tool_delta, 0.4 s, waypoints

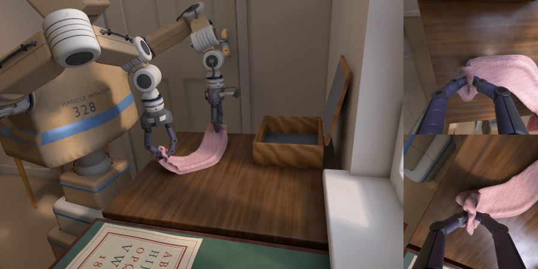R -154 397 807, 4 100 1, 97 -5 25, 1, tips 0 -10 146, 0 8 146. L 17 398 981, -2 100 -6, -30 -7 -95, 1, tips 0 7 146, 0 -10 146. Base. Camera 457, -4 39 92, 100 10 0

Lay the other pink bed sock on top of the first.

R504560486458504465499t500532479i500456465 L500500500500500500499t500468478i500545466 B500500500
